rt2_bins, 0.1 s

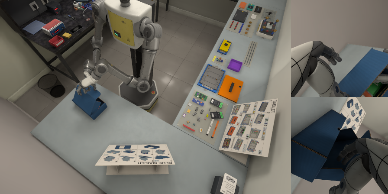R 586 -101 116, 99 -3 -13, 4 100 5, 65, tips 12 10 134, 26 91 135, 7 91 135, -11 43 71. L 584 19 206, 24 -9 -97, -90 36 -26, 83, tips 11 -1 133, 26 -101 136, 7 -101 135, -11 -43 71. Base. Camera 786 677 1092, -40 -28 -87, -58 82 0

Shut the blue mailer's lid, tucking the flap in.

0 120 128 129 128 128 128 96 128 128 128 128 128 128 128 128 128 128 128 128 128 128 128 128 128 128 48 128 128 128 128 128 128 128 128 128 128 128 128 128 128 128
